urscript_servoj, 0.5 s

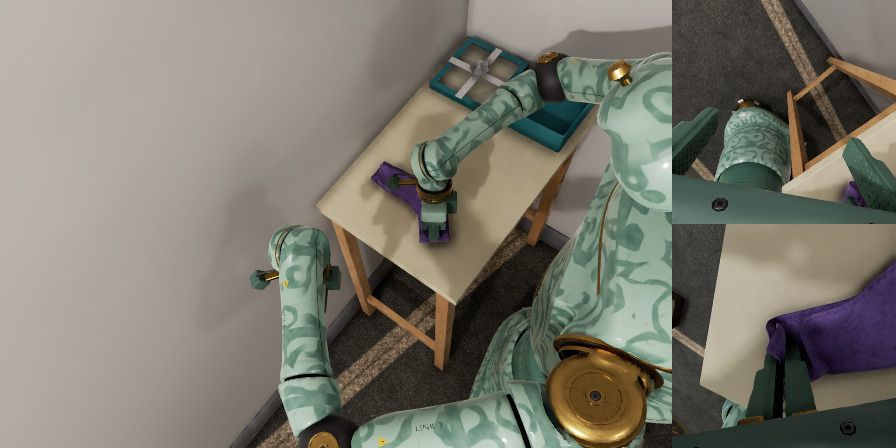R joints 52 29 -72 102 93 -97 72, 386 -63 35, -11 25 -96, 37 -89 -27, 5. L joints 87 41 -87 98 117 -107 115, 491 199 181, 0 0 -100, 41 -91 0, 110. Torso joints 358. Base. Camera 178 423 1161, 33 -33 -89, -87 -47 -15
servoj([0.9116, 0.5060, -1.2597, 1.7759, 1.6305, -1.6969, 1.2579]) # right
rq_move(244) # right
servoj([1.5271, 0.7179, -1.5182, 1.7136, 2.0456, -1.8645, 2.0074]) # left
rq_move(0) # left
set_torso([0.358])
set_base([0.000, 0.000, 0.0000])

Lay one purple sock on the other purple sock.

servoj([0.7946, 0.6204, -1.0654, 1.6358, 1.9199, -1.5248, 0.7908]) # right
rq_move(254) # right
set_base([0.000, 0.000, 0.0002])
